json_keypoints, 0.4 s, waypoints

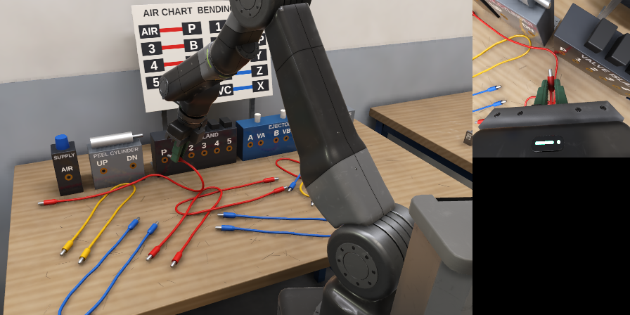R 570 347 105, 19 30 -93, 83 -56 -1, 13. Base. Camera -433 259 642, 88 -6 -48, -6 -100 2
{"arm": {"points": [546.3, 311.0, 217.2, 556.1, 356.0, 105.2, 583.1, 337.9, 105.0]}, "base": [0.0, 0.0, 0.000]}

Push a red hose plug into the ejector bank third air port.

{"arm": {"points": [583.0, 180.4, 217.4, 605.9, 218.3, 105.4, 620.1, 204.2, 105.3]}, "base": [-0.1, 0.0, 0.000]}
